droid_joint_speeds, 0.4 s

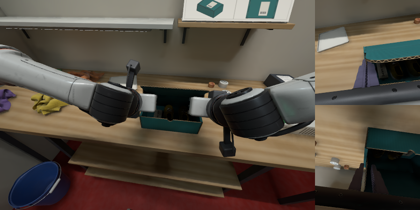R joints 141 21 -131 134 -120 61 122, 483 -108 923, 76 0 -65, 1 100 1, 22. L joints 111 35 -105 135 -130 87 105, 489 113 921, 78 1 -62, 2 -100 1, 2. Torso joints 234. Base. Head 8 42. Camera 153 12 1210, 74 10 -67, 14 -99 0

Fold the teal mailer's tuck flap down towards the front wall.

[0.11, 0.46, 0.22, -0.13, 1.15, -0.13, -0.98, 0.80, 0.00, -0.01, 0.00, -0.01, 0.00, 0.00, 0.00, 1.00, 0.001, 0.000, 0.000, 0.000, 0.00, 0.00]
